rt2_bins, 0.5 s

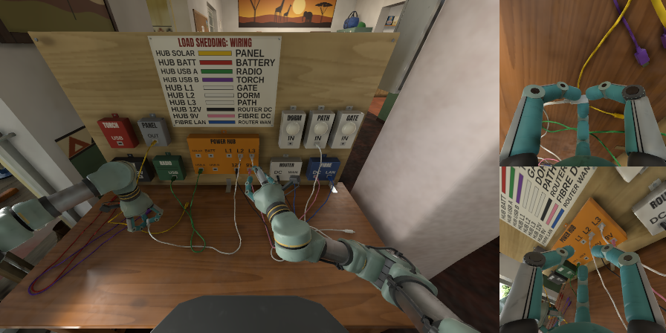R 543 -20 259, 95 31 0, 6 -16 -99, 32, tips 0 -24 147, 21 12 147, -21 12 147. L 494 386 65, 1 0 -100, 69 72 1, 11, tips 0 14 131, 10 -5 131, -13 -7 132. Base. Head 0 36. Camera 113 2 608, 81 0 -59, 0 -100 0

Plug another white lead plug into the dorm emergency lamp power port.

0 122 138 129 128 128 131 197 128 128 128 128 128 128 128 128 128 143 61 186 128 127 132 255 128 129 129 130 126 129 127 128 128 128 128 128 128 128
